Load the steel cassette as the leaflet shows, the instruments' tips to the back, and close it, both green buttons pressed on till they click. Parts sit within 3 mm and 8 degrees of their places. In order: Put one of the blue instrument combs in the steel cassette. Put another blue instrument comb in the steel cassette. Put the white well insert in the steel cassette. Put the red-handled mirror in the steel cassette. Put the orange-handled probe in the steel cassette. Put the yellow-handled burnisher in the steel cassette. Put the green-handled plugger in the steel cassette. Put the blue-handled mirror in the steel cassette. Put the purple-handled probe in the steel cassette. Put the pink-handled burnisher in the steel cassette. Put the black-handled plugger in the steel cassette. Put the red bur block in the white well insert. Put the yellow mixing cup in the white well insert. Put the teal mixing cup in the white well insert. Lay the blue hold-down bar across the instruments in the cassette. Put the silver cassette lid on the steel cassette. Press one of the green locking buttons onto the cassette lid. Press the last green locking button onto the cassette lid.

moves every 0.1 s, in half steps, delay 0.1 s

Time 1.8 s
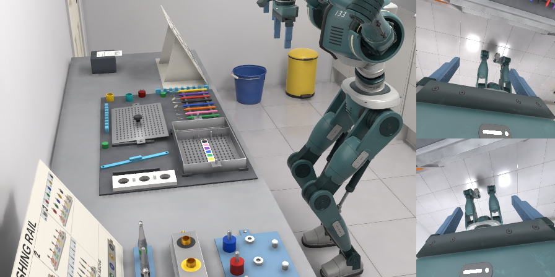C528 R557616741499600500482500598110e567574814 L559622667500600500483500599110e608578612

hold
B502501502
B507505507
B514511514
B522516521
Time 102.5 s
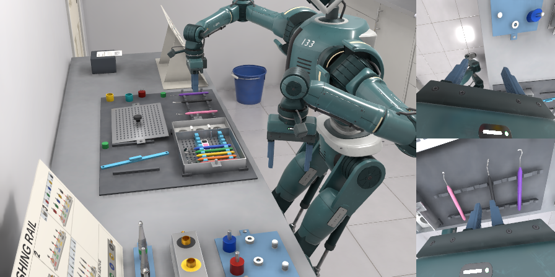C528 R482674698499600499481501598020e532613755 L545655516500600500401500517075e614627503

R483522593
R489530562
R495532530
R498520510
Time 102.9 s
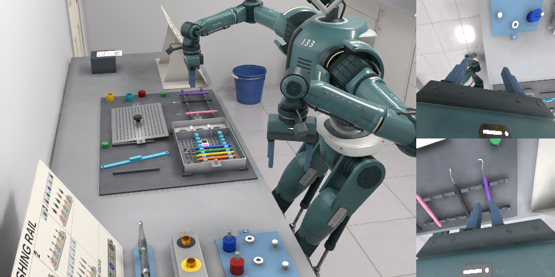C528 R478679717499600499481501598020e541616761 L545655516500600500401500517075e614627504

R500508502
hold
hold
R498518498
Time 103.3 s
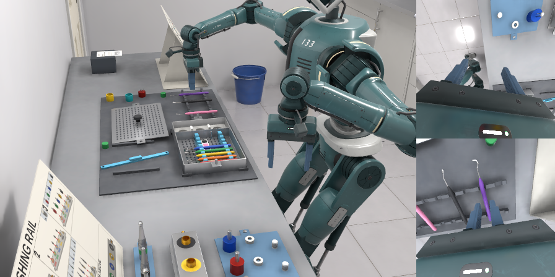C528 R478682719499600499482501598020e541617761 L545655516500600500401500517075e614627503

R498536498
R500538500
R500528500
R498514500
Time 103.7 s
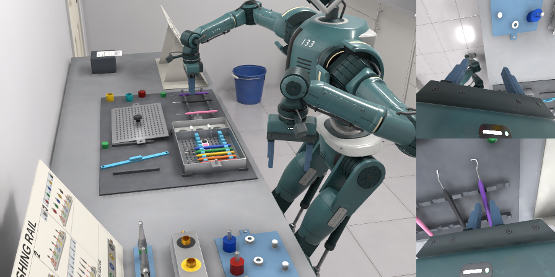C528 R478687718499600499482501598020e540618760 L545655516500600500401500517075e614627503

R500504500
hold
R500500500502500498488
hold
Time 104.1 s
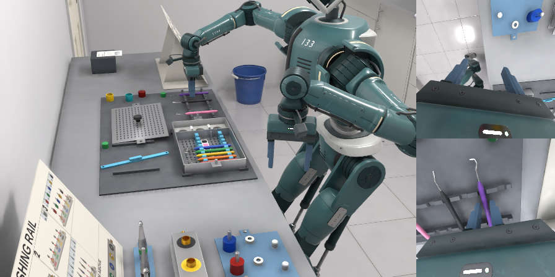C528 R478689718499600499482501598020e539618760 L545655516500600500401500517075e614627503

R500500500500500500500
hold
R500496500
R500480498500500500497
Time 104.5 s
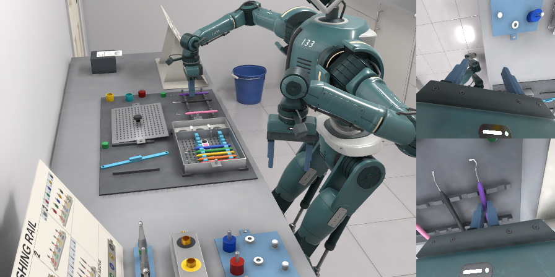C528 R478689718499600500482500598009e539618760 L545655516500600500401500517075e614627503

R500458492
R504444468e494482496
R509440440e479478487
R514454417e465480478
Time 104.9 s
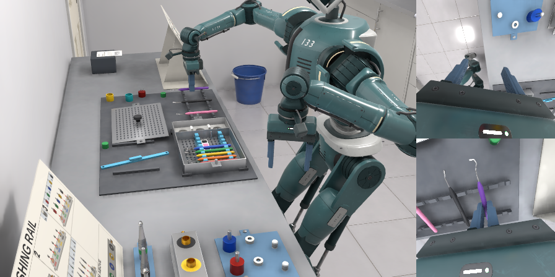C528 R478681715499600500482500598009e539616760 L545655516500600500401500517075e614626504

R517472403
R517488395
R517498395
R517500395
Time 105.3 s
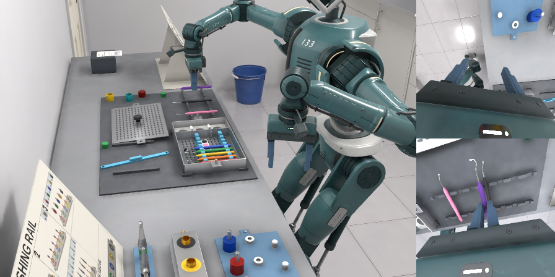C528 R482674695499600500482500598009e530612753 L545655516500600500401500517075e614627503

R515500395e441488443
R517500395e441486435
R517500397e444486427
R517500395
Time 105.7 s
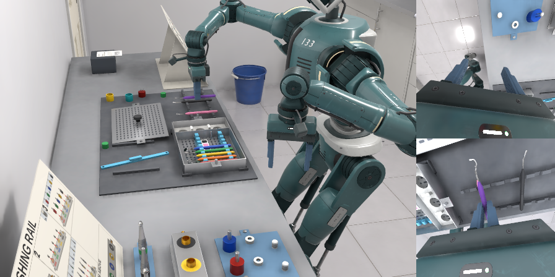C528 R485674672499600500482500598009e516610741 L545655516500600500401500517075e614626504

R517500395
R517500397
R515500397
R515500395
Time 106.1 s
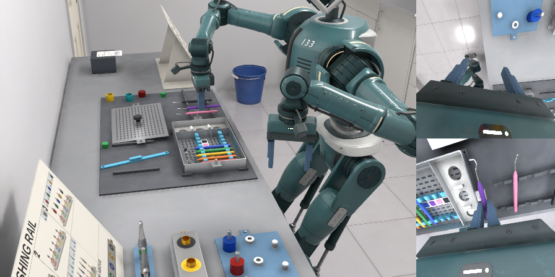C528 R489674649500600500482500598009e505609722 L545655516500600500401500517075e614627503

R517500397e475496401
R517502397e483494403
R515506397
R515520405
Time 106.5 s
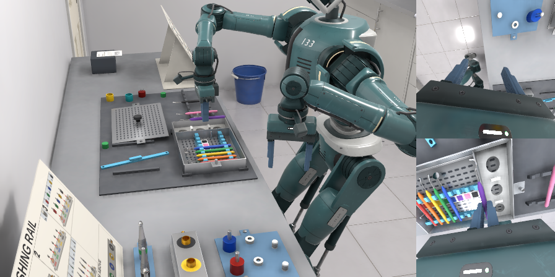C528 R493675626500600500482500598009e499608700 L545655516500600500401500517075e614627503

R512534420
R506542454
R503540484
R500524500
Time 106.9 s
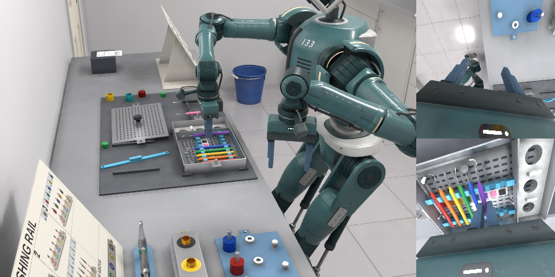C528 R496681609500600500482500598009e499613684 L545655516500600500401500517075e614627503

hold
hold
hold
hold
R502510502
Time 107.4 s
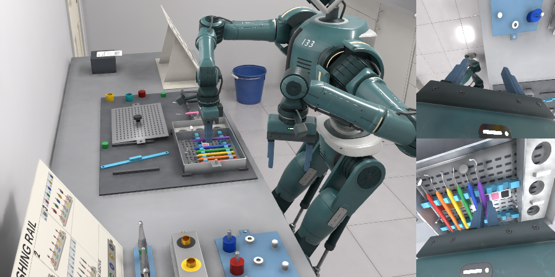C528 R496684609500600500482500598009e498614684 L545655516500600500401500517075e614627503

R502520504
R502522502
R500518500
R500510500
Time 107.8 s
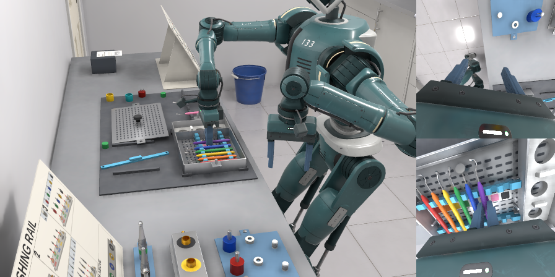C528 R496687610500600500482500598009e498616684 L545655516500600500401500517075e614627503

hold
hold
R500502500500500500505
hold
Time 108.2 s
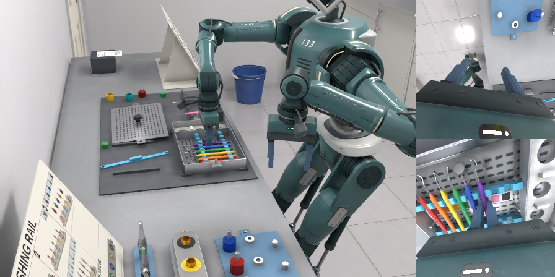C528 R496689610500600500482500598009e498617684 L545655516500600500401500517075e614627503

hold
hold
R500488500
R500468500
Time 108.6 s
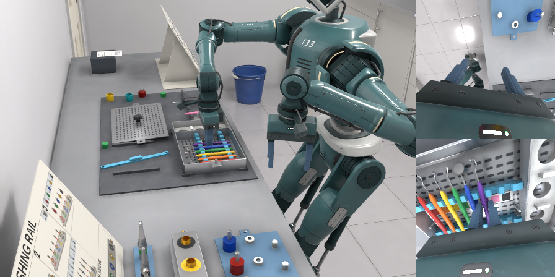C528 R496689610500600500482500598014e498617684 L545655516500600500401500517075e614627503

R497452516
R494442544
R491448570500500500503
R486466587
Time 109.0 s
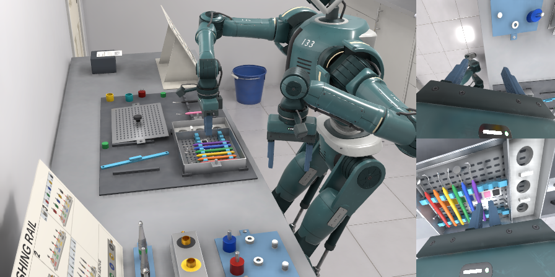C528 R495678616500600499482501598015e498612689 L545655516500600500401500517075e614627503

R485486597
R485496601
R485498603e525492599
R485500603
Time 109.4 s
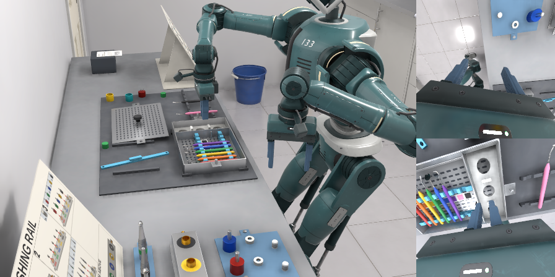C528 R492675637500600499482501598017e501609709 L545655516500600500401500517075e614627503

R485500601500500498503
R487502601
R485508599
R485518591
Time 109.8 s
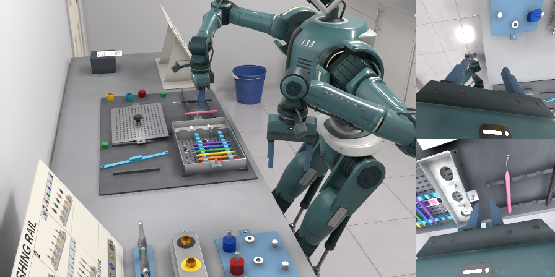C528 R489675660500600499482501598020e509610730 L545655516500600500401500517075e614627504

R490528572
R494534540
R497526516500498500503e508504510
R498512504
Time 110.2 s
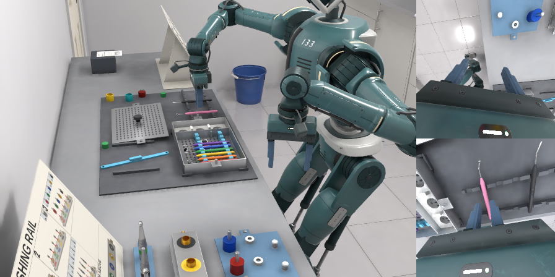C528 R487681673500600499481501598020e516613741 L545655516500600500401500517075e614627504

R500502500
hold
hold
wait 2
R500518500502502502500
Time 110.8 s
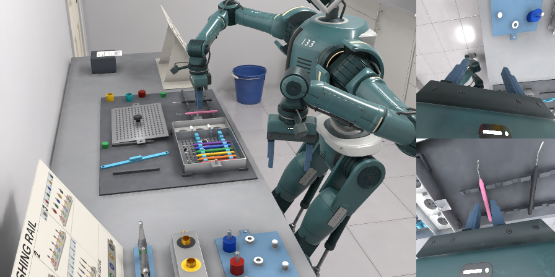C528 R487682673500600499481501598023e517613741 L545655516500600500401500517075e614627504

R500536500
R500536500
R500528500
hold
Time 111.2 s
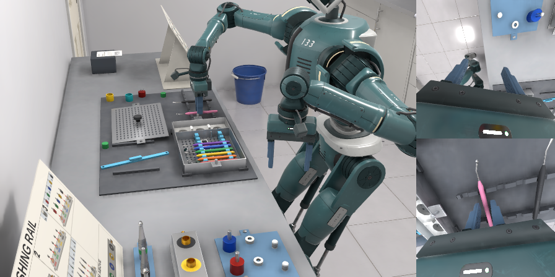C528 R486688673499600500482500598023e516615740 L545655516500600500401500517075e614627504

R500504500
R500500500
R500500500500502500485
hold
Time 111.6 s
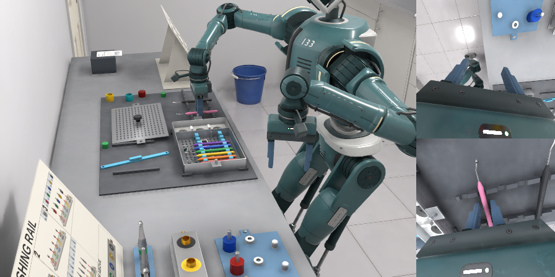C528 R486689673499600500482500598021e515616740 L545655516500600500401500517075e614627504

R500500500500500500500
hold
R500490500
R500472500500500500497
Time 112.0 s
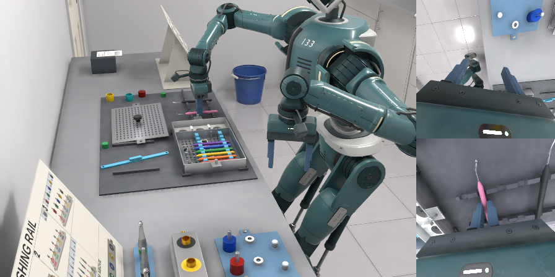C528 R486689673499600500482500598009e515616740 L545655516500600500401500517075e614627504

R503452486
R506440460
R509446434
R512462416e459472434
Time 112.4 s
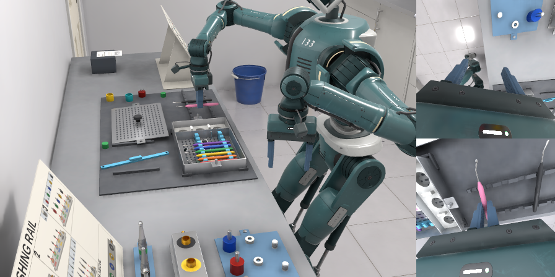C528 R488679667499600500482500598009e514613739 L545655516500600500401500517075e614627504

R513480407
R513490403
R513496403
R513500401
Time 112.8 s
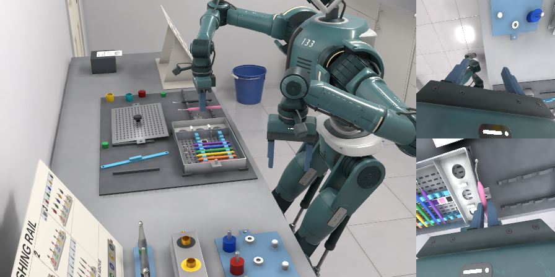C528 R490674647499600500482500598009e505609723 L545655516500600500401500517075e614626503

R513502401
R513504401
R513514409e488502413
R512530422
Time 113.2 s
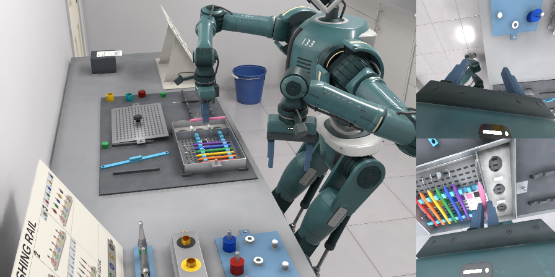C528 R494675625500600500482500598009e499609702 L545655516500600500401500517075e614626504

R507540446
R503540474
R500530496
hold
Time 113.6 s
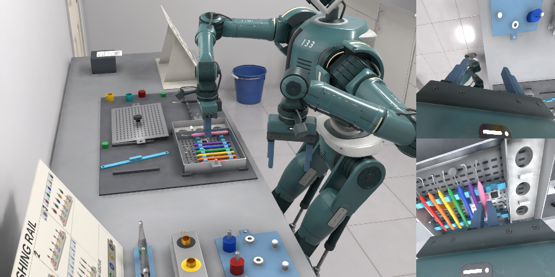C528 R495683615500600500482500598009e498613689 L545655516500600500401500517075e614627503

hold
hold
R500510500500498500500
R500520500
R502522500
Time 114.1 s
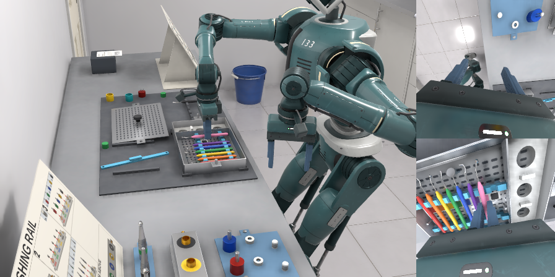C528 R495685616500600500482500598009e498614690 L545655516500600500401500517075e614627503

R500518500
R500510500
hold
hold
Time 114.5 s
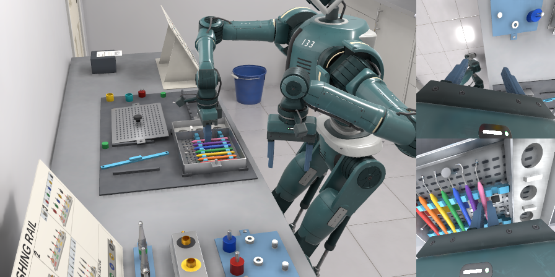C528 R495689616500600500481500598009e498616689 L545655516500600500401500517075e614627503

R500500500500500500505
hold
hold
hold
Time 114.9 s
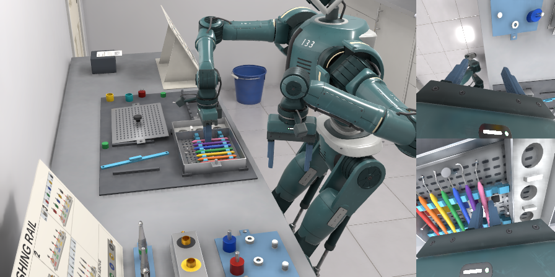C528 R495689616500600500481500598014e498616689 L545655516500600500401500517075e614627503

R500490500
R500470500
R497452516
R494442542
R489448570500500500503
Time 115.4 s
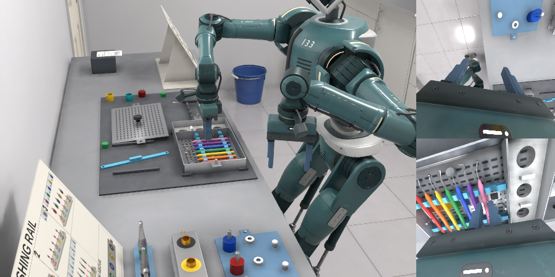C528 R495683617500600500481500598014e498613691 L545655516500600500401500517075e614627503

R486468589
R485484597500500498500
R485494599
R485498601e530496592
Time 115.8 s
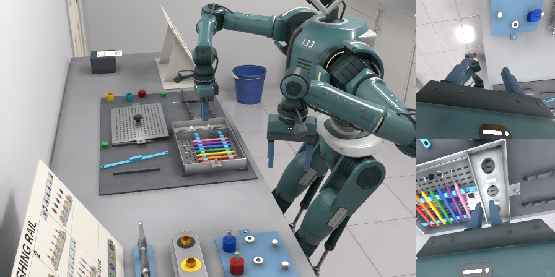C528 R492675635500600499481501598017e501609709 L545655516500600500401500517075e614627503

R485500601500500500500e537496594
R485502601
R485502601500500500503
R485500601
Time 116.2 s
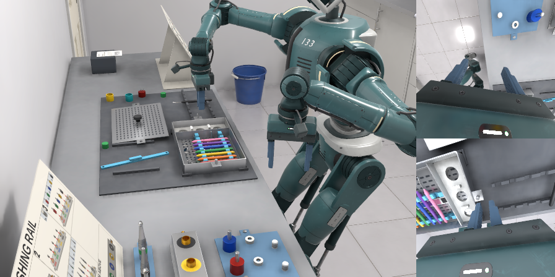C528 R488675657499600499481501598017e509609730 L545655516500600500401500517075e614626504

R485500601
R483502601
R483502599
R485508597e554504547
